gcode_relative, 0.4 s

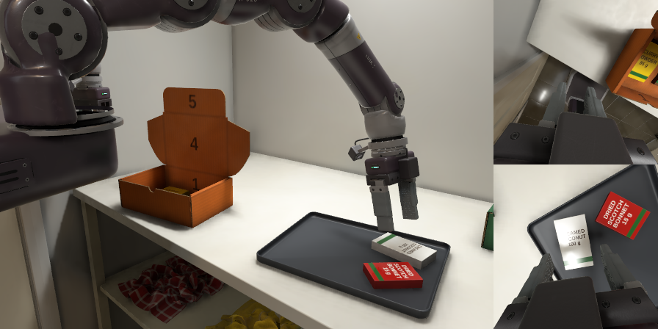R 490 -523 73, -10 -24 -97, -93 36 0, 75. L 404 244 181, -1 0 -100, 16 -99 0, 31. Base. Camera -203 -615 362, 82 51 -27, 53 -85 -1

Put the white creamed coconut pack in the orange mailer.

T1 G91 G1 X-0.7 Y-0.8 Z-3.3
